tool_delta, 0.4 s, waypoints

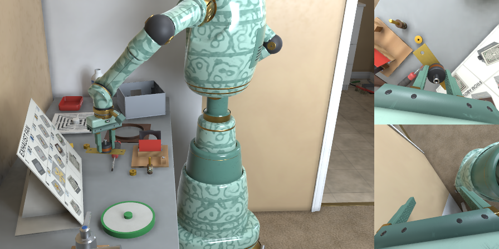R 227 780 2053, 34 93 10, -30 21 -93, 110. L -273 687 1319, -1 100 0, -80 0 -61, 39. Base. Camera 1579, 1 41 91, 100 -2 0

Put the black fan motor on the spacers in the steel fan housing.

R500500500500500500500 L376417460500500495489
